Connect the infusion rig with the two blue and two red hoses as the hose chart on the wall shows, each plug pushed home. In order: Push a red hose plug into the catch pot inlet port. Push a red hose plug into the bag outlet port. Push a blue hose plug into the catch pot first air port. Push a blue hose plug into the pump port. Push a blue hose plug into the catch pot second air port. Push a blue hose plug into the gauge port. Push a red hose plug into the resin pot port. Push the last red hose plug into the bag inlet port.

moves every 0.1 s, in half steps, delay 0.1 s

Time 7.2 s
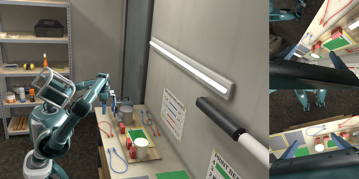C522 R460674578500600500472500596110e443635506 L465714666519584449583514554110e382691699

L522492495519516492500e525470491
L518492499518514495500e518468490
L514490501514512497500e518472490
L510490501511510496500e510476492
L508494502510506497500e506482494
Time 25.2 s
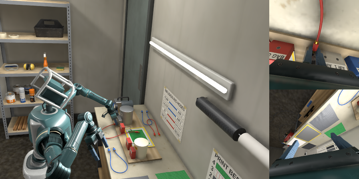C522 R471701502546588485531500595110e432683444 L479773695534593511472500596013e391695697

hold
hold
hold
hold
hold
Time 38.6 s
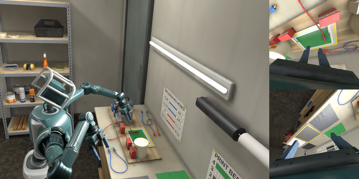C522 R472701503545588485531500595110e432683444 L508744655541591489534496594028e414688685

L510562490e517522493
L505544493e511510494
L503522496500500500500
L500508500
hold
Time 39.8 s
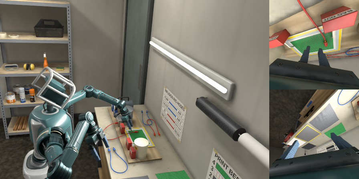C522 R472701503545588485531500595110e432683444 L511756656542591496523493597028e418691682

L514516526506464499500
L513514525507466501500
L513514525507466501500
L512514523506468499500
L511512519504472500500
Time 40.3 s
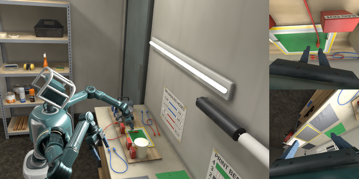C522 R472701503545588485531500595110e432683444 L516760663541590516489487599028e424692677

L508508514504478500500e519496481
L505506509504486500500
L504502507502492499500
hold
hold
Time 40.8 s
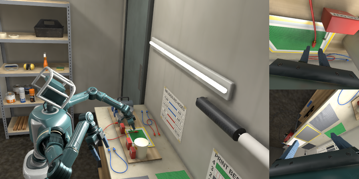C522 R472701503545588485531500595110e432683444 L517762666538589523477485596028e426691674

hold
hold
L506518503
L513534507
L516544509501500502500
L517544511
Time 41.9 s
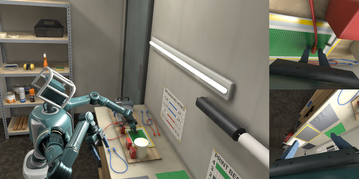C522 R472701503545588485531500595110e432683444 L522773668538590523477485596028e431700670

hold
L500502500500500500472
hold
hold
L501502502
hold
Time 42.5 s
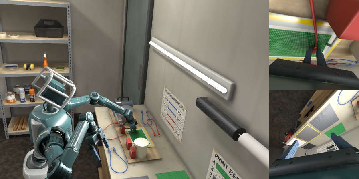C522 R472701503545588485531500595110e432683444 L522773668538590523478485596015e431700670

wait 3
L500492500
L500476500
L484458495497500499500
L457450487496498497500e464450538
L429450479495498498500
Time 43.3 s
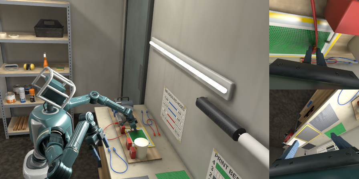C522 R472701503545588485531500595110e432683444 L518766667538590522477486596015e427694674

L413454475493498499500
L408458473490496499500
L404458475490496499500
L402464479490496499500e424472544
L399472487490496499500
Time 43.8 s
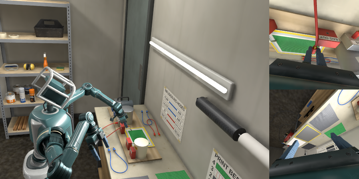C522 R472701503545588485531500595110e432683444 L493755661540590517474494596015e408685688

L406494494493496499500
L416528505493498499500
L442556511493498499500
L477572512
L502566508
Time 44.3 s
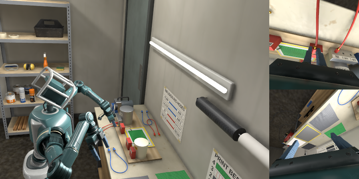C522 R472701503545588485531500595110e432683444 L476760662541590512472500596015e393690696

L512552505e522512495
R500500500 L508530502
L503514501
hold
hold
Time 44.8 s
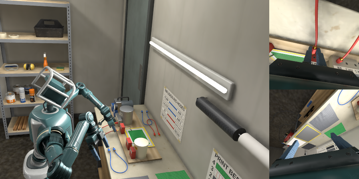C522 R472701503545588485531500595110e432683444 L477770663541591512472500596015e396692695

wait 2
L508496514
L514494526
L517496523
L517498511500498500500
L516500505
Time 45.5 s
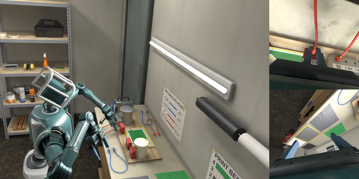C522 R472701503545588485531500595110e432683444 L480769667541591512472500596015e397691695

L516500505
L516500505
L517500507
L523500508
L523500508
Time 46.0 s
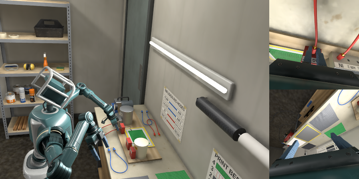C522 R472701503545588485531500595110e432683444 L484769668540591512471500596015e400692693

L528500510
L531500511
hold
L524498510
hold
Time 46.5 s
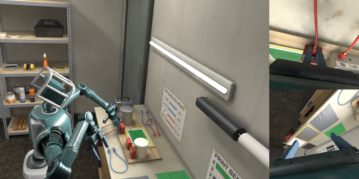C522 R471701503546588485531500595110e432683444 L485770668538592511472500596015e401692693

hold
L517498507
L509498504
L503498501
L497498499
L496498497501500497500
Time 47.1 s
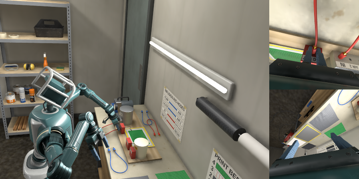C522 R472701503545588485531500595110e432683444 L485770668539591512471500596015e400692694

hold
hold
L500498500500500500513
L503498501
Le501490497
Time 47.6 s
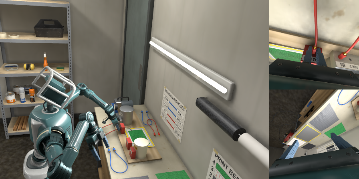C522 R472701503545588485531500595110e432683444 L485769668540591512472500596024e400692693

L500496500
L494478497
L487456493
L483440489500494500500
L485432485500486500500
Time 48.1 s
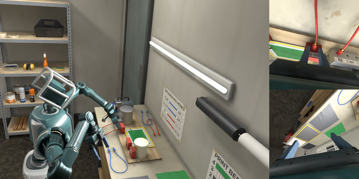C522 R472701503545588485531500595110e432683444 L483761667540591513470500595028e397688694

L492440481500474500500
L497454481500466500500
L499462478500464500500e527472483
L501466472500464500500e535468476
L501474465500462500500
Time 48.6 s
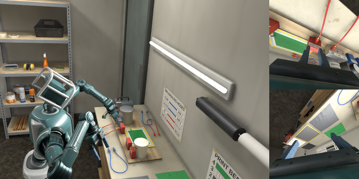C522 R472701503545588485531500595110e432683444 L482749661535591524444500583028e401681690

L502482462500462500500
L503488460500462500500
L502490458500464500500
L501494456500464500500
L501496456500462500500
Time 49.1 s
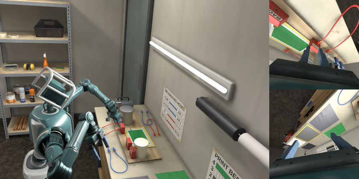C522 R472701503545588485531500595110e432683444 L482745651525591534419500559028e413677682

L503500455500462500500
L503500455500464500500
L503500455500464500500e543492454
L503500455500462500500
L501502456500464500500
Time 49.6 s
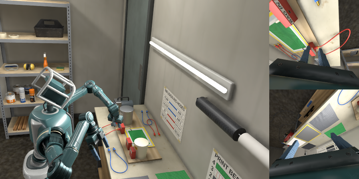C522 R472701503545588485531500595110e432683444 L482745639512591541404500528028e425676670

L500502454500464500500
L503502455500464500500
L502502453500462500500
L500506454500462500500
L502508453500464500500
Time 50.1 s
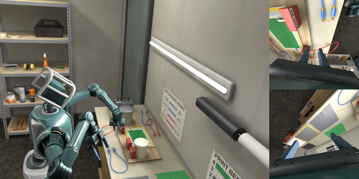C522 R472701503545588485531500595110e432683444 L482746627498591542400500494028e434678658

L502512453500464500500
L502520453502464499500e526514452
L503542443502472499500e529526445
L504564436500480500500e532542442
L504576445500486500500e527548449
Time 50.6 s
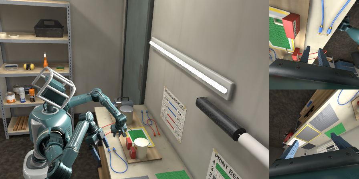C522 R472701503545588485531500595110e432683444 L483755613486590541406500467028e441685645

L502572462500490500500
L501560477500492500500
L501542486499494498500
L501522493
hold
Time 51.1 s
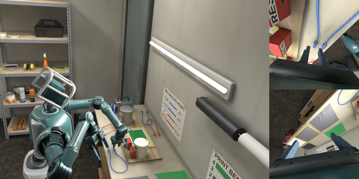C522 R472701503545588485531500595110e432683444 L483769606483590539408500460028e444694638

hold
hold
hold
L494516506498502501500
L488532511498504501500
L486542517498504501500
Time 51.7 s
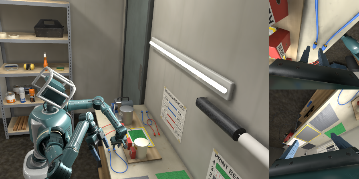C522 R472701503545588485531500595110e432683444 L481773608484591539408500462028e444695640

L487544518
L493538515500502500500
L495526512
L497514506
hold
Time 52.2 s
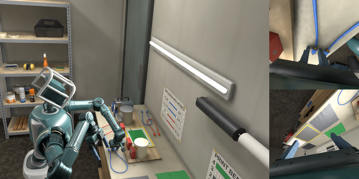C522 R472701503545588485531500595110e432683444 L480780611484591539407500463028e444699643

hold
L500502500500500500472
hold
hold
hold
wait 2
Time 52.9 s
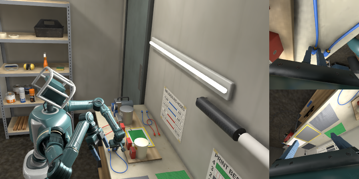C522 R472701503545588485531500595110e432683444 L480780611485591539407500463014e444699643

hold
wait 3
L498490501e500490500
L499472498e498476501
L500448500503504501500
L498432501505512502500
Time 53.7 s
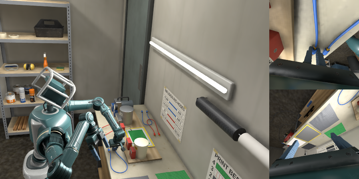C522 R472701503545588485531500595110e432683444 L480776611485591539407500463013e443695643

L496426502509520504500
L495430503515528506500
L496434505517532507500
L497436504518534504500e494452485
L499436503519534501500e491448484
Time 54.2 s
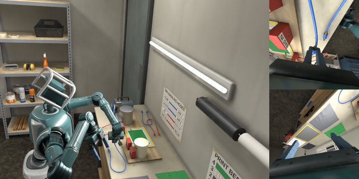C522 R472701503545588485531500595110e432683444 L479756612494584553401500489013e442683641

L500434504519534501500
L500434504519534501500
L499436503518534499500
L498434501519536497500e479440486
L501434502519534497500e472428481
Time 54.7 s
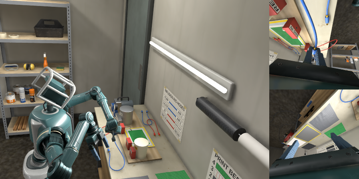C522 R472701503545588485531500595110e432683444 L479741613511575565402500517013e438670639

L501434502518534495500e469434485
L500436500518534495500
L500434500519534492500
L502434499518534490500
L502434499516534491500
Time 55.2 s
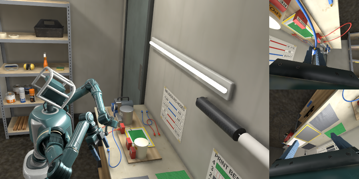C522 R472701503545588485531500595110e432683444 L479722613540561569414500550013e430655638

L502434499515534490500
L501434497514534488500e457456517
L501434497514534488500e453458519
L501434497514534488500
L501434497513534486500
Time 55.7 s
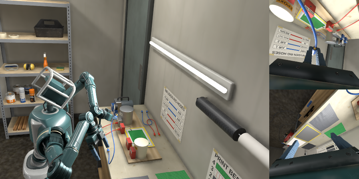C522 R472701503545588485531500595110e432683444 L479704612566546559434500575013e418645644

L500434496512534484500
L500434496511534483500
L500436496509534484500
L499434494509534484500
L499434494507534483500
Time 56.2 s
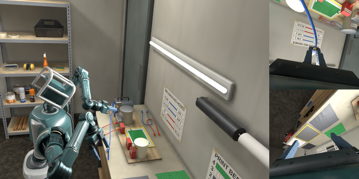C522 R472701503545588485531500595110e432683444 L479689611586532540458500591013e406641655

L499434494506534481500
L499432494506534481500
L498432492504536482500
L497422495501528486500
L495404498501514493500e452498521
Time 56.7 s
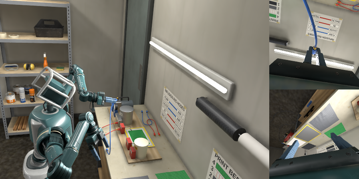C522 R472701503545588485531500595110e432683444 L478668609598515510490500599013e393645671

L495394498
L496396497
L498410501e492496498
L501432502e508506502
L501458502e511508503
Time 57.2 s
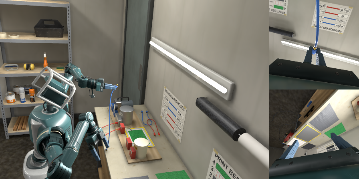C522 R472701503545588485531500595110e432683444 L477644608599514509491500600013e388643671

L500482500e505504502
Le501500502
L500500500
hold
L502494499500502500500
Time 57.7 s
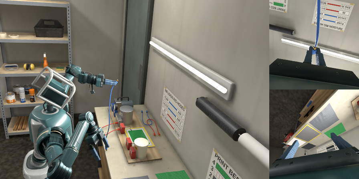C522 R472701503545588485531500595110e432683444 L477641609599514509491500600013e389643671

L501468497500510500500
L499444498500516500500
L499446498500520500500
L500462496499522498500
L504482498499520498500
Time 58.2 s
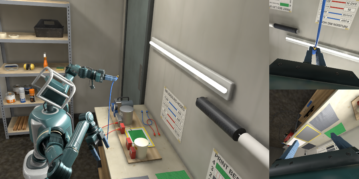C522 R472701503545588485531500595110e432683444 L477632608599514497503500600013e388646674

L505492502500520500500
L507496508500520500500e493522524
L508494511500520500500
L509490516499520498500
L510488515500520500500
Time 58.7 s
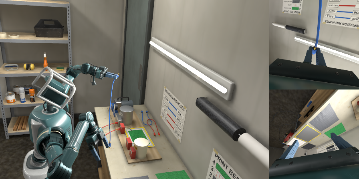C522 R472701503545588485531500595110e432683444 L479629609597514479521500598013e388652680

L511492517500520500500
L510496515500520500500
L509500516500518500500
L509500516499518498500
L509502516499520498500
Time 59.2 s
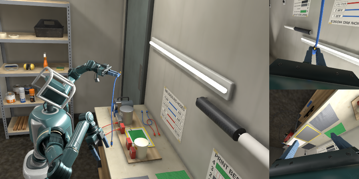C522 R472701503545588485531500595110e432683444 L482628613592514463538500593013e389659685

L510502518500520500500
L510500518500520500500
L509500516500520500500
L509498516500520500500
L508490514500520500500
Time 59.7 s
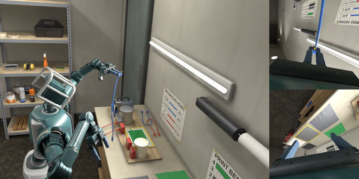C522 R472701503545588485531500595110e432683444 L484627618582513445555500583013e393666688

L505472509500520500500
L502458504500518500500e525490484
L500470500500512500500
L499488498
hold
